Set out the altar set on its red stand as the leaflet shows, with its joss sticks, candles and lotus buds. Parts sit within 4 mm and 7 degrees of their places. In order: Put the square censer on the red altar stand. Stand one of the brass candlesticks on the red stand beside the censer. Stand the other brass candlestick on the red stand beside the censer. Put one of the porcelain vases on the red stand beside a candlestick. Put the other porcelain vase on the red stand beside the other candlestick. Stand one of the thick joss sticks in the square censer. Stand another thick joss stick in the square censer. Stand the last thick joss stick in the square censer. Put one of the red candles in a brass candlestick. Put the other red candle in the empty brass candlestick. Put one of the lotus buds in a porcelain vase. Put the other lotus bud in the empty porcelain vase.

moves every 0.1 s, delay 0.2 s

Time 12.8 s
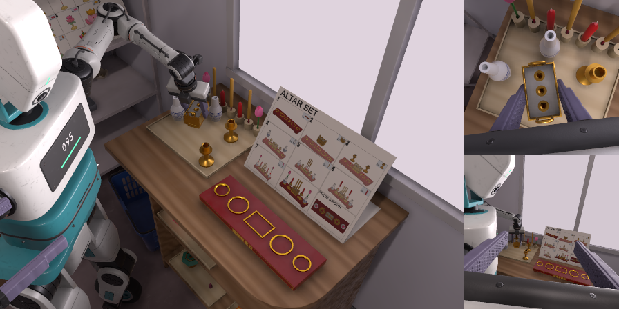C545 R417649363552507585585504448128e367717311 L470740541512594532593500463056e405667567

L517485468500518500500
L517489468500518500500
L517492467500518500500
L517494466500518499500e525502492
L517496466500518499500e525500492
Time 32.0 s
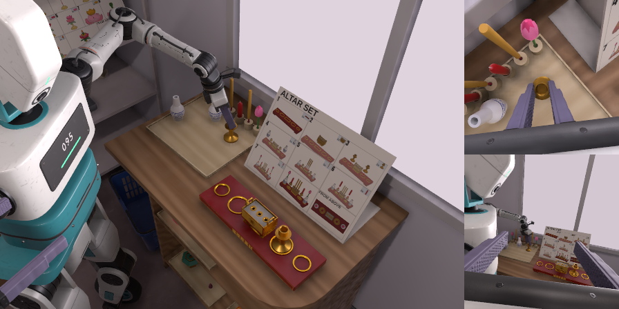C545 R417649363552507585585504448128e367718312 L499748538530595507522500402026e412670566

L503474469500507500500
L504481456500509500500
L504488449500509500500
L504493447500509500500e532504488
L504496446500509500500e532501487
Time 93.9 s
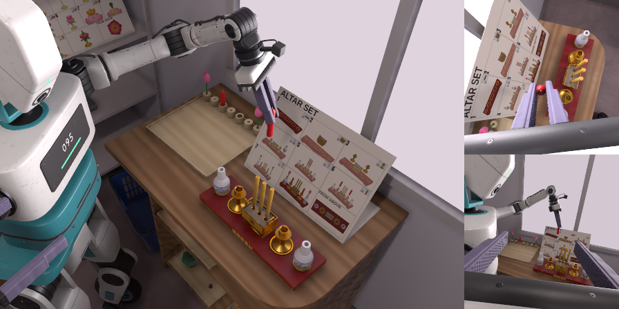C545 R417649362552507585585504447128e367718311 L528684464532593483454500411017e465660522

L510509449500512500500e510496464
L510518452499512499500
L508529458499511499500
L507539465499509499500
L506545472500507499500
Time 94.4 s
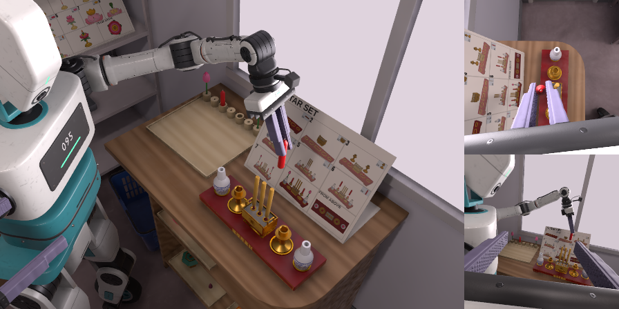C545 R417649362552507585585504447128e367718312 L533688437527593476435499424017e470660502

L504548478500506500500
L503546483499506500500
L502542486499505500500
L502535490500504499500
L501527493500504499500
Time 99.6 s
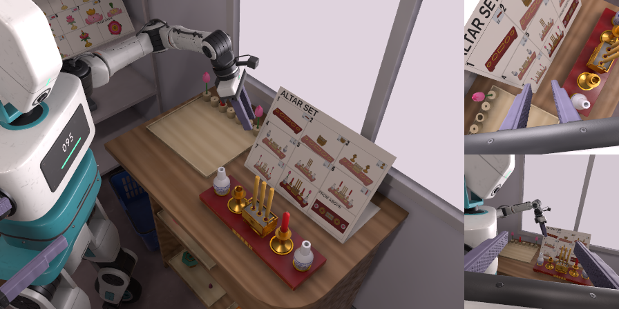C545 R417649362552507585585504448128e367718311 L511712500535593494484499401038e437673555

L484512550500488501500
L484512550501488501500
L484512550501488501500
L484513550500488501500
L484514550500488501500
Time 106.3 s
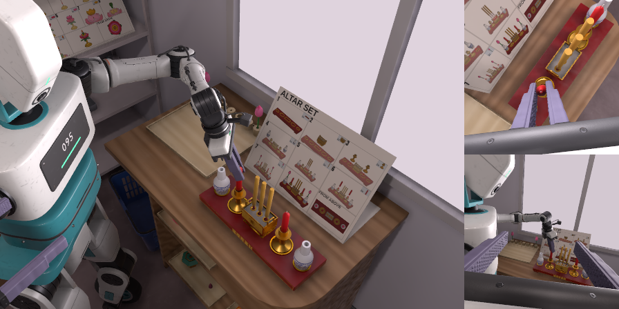C545 R417649362552507585585504448128e367718311 L506727456533594497492500400017e461681528

L500509500
L500506500
hold
hold
hold
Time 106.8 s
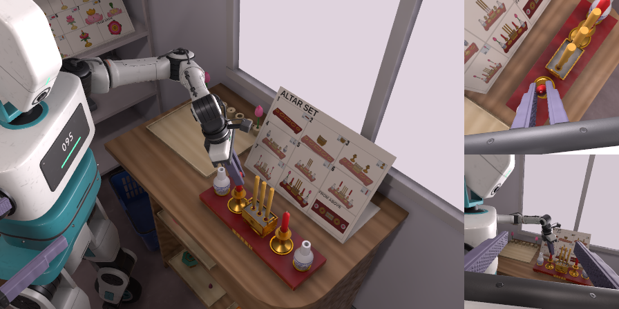C545 R417649362552507585585504448128e367718311 L506730456533594497492500400017e461683528

L500500500500500500517
hold
hold
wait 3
L500488500
L500474500
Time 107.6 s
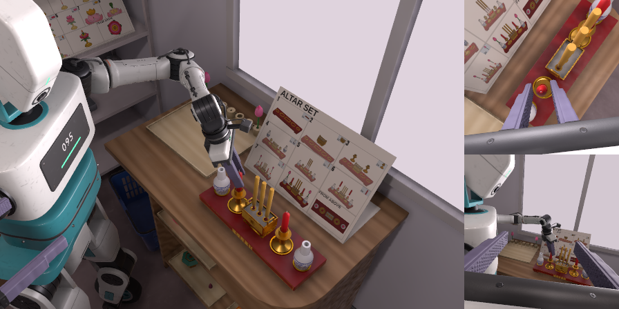C545 R417649362552507585585504448128e367718311 L506731457533594497492500400034e461683528

L500463503
L501461510500499499515
L504471528500497499500e491484519
L506486545500495498500
L507498554500495498500
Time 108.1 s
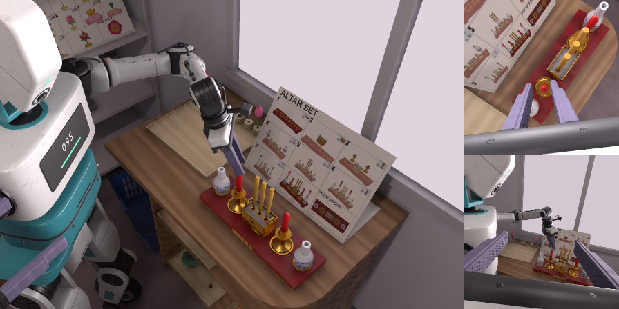C545 R417649362552507585585504448128e367717312 L507714462534594498494500400034e460675531

L506505555501495498500
L506507554501495498500
L507507553500496498500
L507508554500496498500
L507509554501495498500
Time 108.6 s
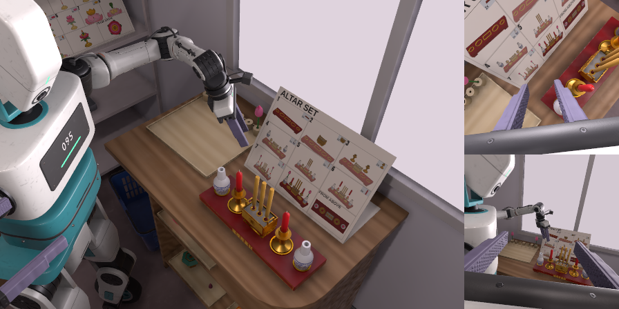C545 R417649362552507585585504448128e367718312 L510715492538593501502500400049e444675550

L507510554501495498500
L507510553501496498500
L506510553500496498500
L506511553500495497500
L506513549501495497500
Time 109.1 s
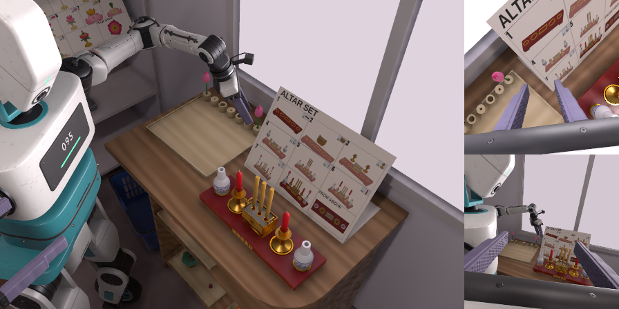C545 R417649362552507585585504448128e367718312 L513721521541591505510500401049e426673561

L505515544501496498500
L504516534500496499500
L503515523500497499500
L501510512501498499500
hold
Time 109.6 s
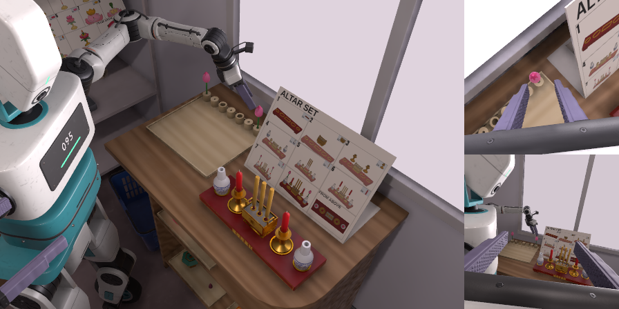C545 R417649363552507585585504448128e367717312 L516728541543590508518500402049e417671565

hold
hold
L505509500
L510519501
L513524502499500500500
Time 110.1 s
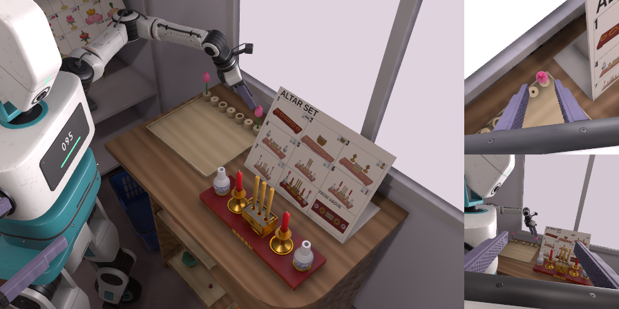C545 R417649362552507585585504448128e367717312 L516730543544589509519501402049e417671565

L513525502
L510523502
L508519501500500499486
L507512501
L504507501
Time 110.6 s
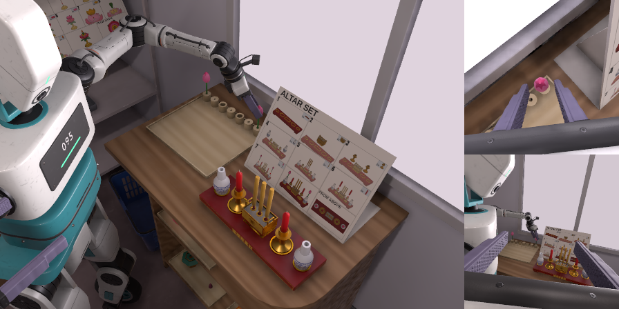C545 R417649362552507585585504448128e367717312 L522742544544590508519500402049e422675563

L501504500
hold
hold
L500500500500500500489
hold
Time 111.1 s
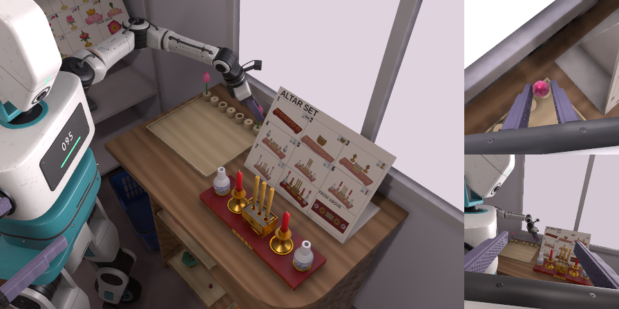C545 R417649362552507585585504448128e367717312 L523745544544589508519500402035e423676562

hold
hold
L500487500
L500474500
L500462500500501500500e499490502
L499457496501502501500
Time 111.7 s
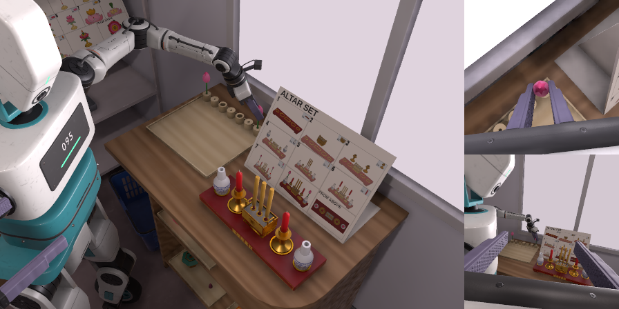C545 R417649363552507585585504448128e367717312 L524742544544589508519500402026e422675563

L494459482500504501500
L488466467500506500500
L486475457500506500500
L487482451500506500500
L491487447500507500500
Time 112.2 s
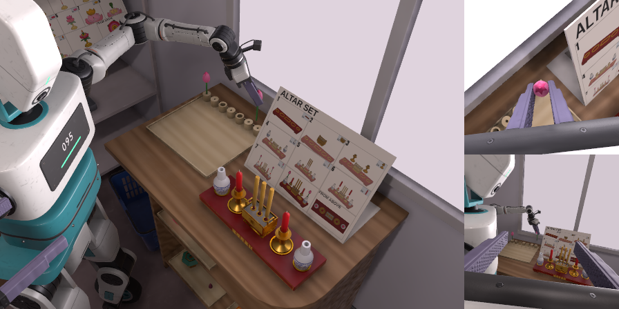C545 R417649362552507585585504448128e367717312 L519720532545589505511500401026e423672562

L495489446500507500500
L499492445500507501500e531503483
L503493446500507501500
L506493446500507500500
L509493446500507500500
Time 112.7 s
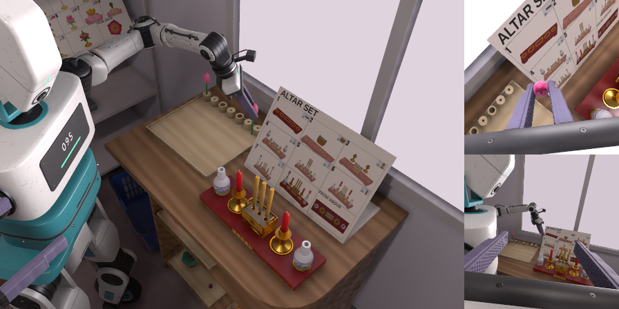C545 R417649363552507585585504447128e367718311 L517715506545589500499501400026e437674555

L513494447500507500500
L515495447499507500500
L517496448499507500500
L519495449500507500500
L520495449500507499500
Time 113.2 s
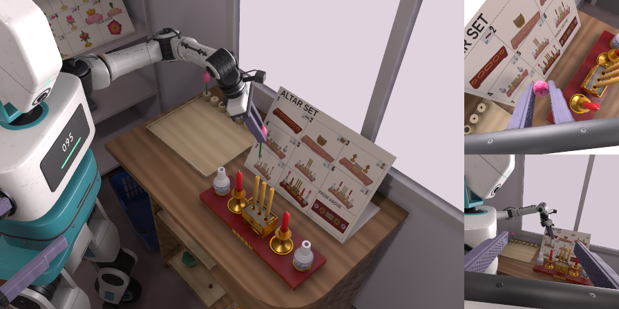C545 R417649362552507585585504447128e367718311 L524712476544590494486501401026e456675537

L520496449500507499500e522492459
L521496450500507499500
L522496450500506499500
L521497449500507500500
L520497449500507500500
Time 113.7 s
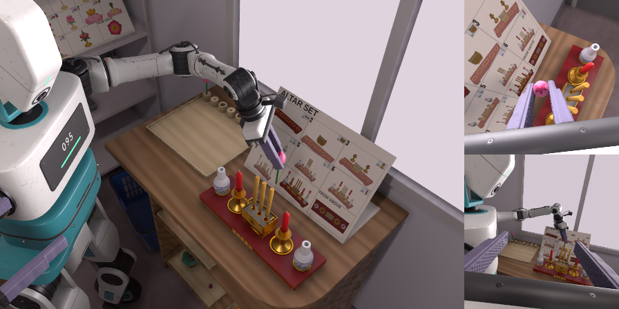C545 R417649363552507585585504447128e367718312 L537709446543590489473501404026e468672513

L520497449499507499500
L519498449499507499500
L516499451500507499500
L513501455500507499500
L510506465500507498500
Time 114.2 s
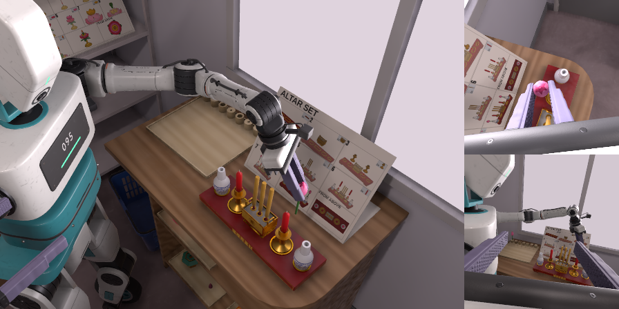C545 R417649362552507585585504447128e367717312 L547708418540590484460501408026e471667483

L507510476499506498500
L504508488499503499500
hold
hold
hold
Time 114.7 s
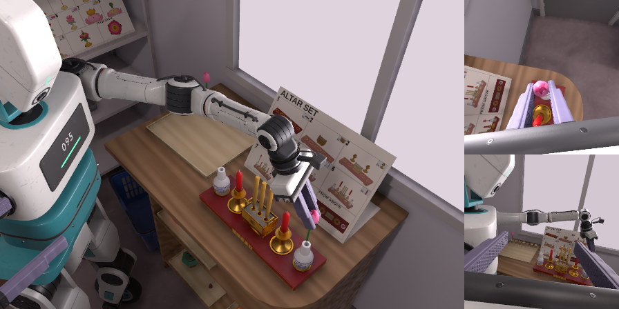C545 R417649362552507585585504447128e367717312 L550711407540590480453502412026e469666470

L500504500
L500508500
L500510500
L501510500
L501511499
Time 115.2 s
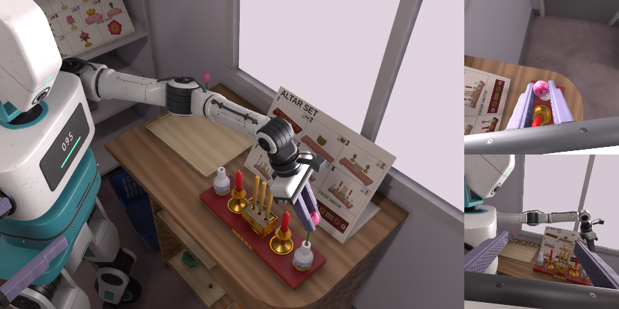C545 R417649362552507585585504448128e367718312 L550714407540590480453502412026e469668471

L500514499
L500515500
L500513501
L500509500
L500506500
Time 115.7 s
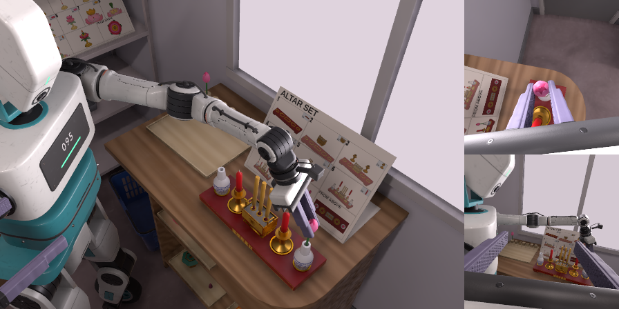C545 R417649362552507585585504448128e367718312 L550720407540590480453502412026e469672472

hold
hold
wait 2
L500501500500500500517
hold
hold
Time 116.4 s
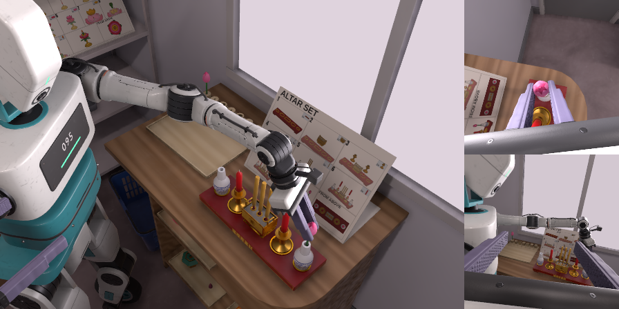C545 R417649362552507585585504448128e367718312 L550722407540589480453501412026e469673472

hold
hold
L500499500
hold
hold
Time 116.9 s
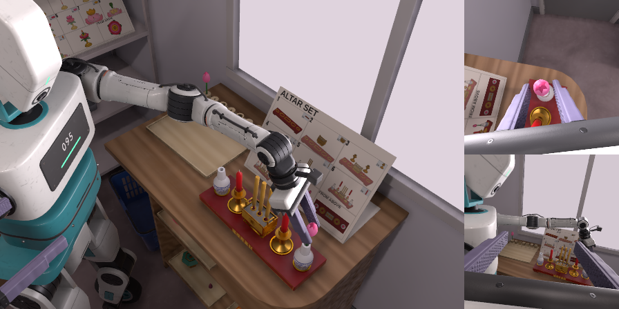C545 R417649362552507585585504448128e367718312 L550723407540590480453501412043e469673472

hold
L500487500e501489499
L500473500
L499462503500498500500
L496459508500496500506
L490467525500493501500
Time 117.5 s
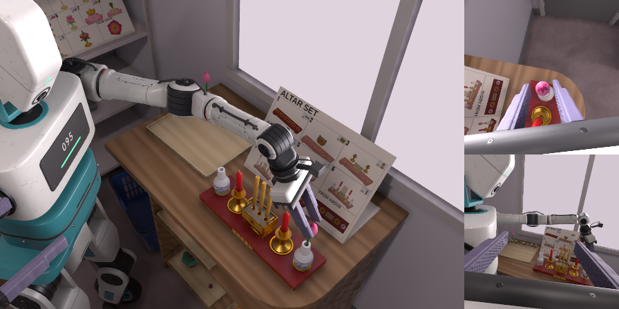C545 R417649362552507585585504448128e367717312 L550713407540590480454501411043e469667471

L484480543500490501500
L481492552500489501500
L479499553500490502500e501507557
L478503553500491502500
L478505553500491502500
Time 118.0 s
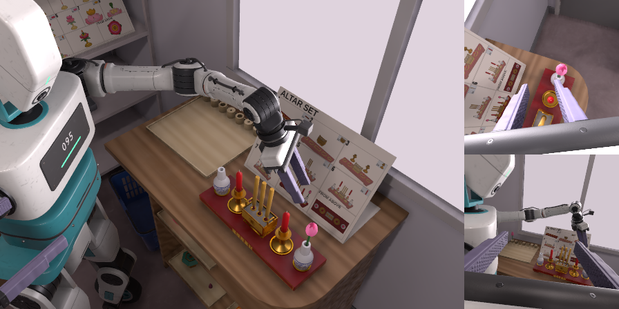C545 R417649363552507585585504448128e367718312 L541702428542590487469501405049e472666495

L478506553500491502500
L478506553500491503500
L478507553500491503500
L478507553500491502500e481505544
L478507553500491502500e478502543
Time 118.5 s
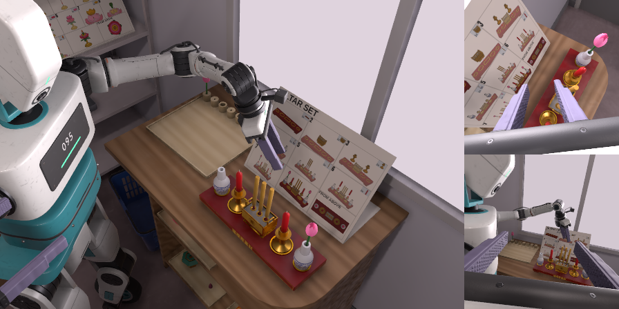C545 R417649362552507585585504448128e367718312 L529704457542591493486499401049e465671521

L478508552500491502500
L478508552500491502500
L478507552500491502500
L478507552500491502500
L478507552501492501500
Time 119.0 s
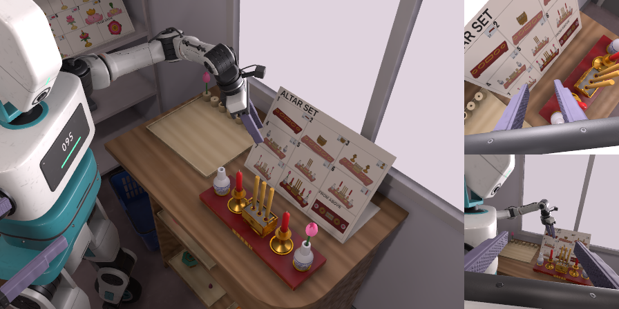C545 R417649362552507585585504448128e367718311 L517708485540591500503498400049e450673544

L479507552501492501500
L479507551500491502500
L478507551500491502500
L478507551500492502500
L478507552500492501500
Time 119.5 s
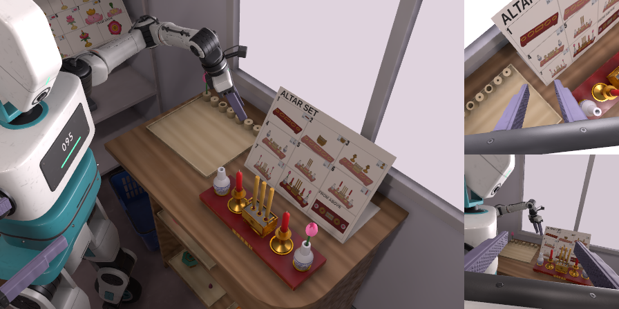C545 R417649362552507585585504448128e367718311 L503712516538592507520499402049e428672560

L479507552500491501500
L478508551500491501500
L479508551500491501500
L478508551500491502500
L478508552500491502500e464491502
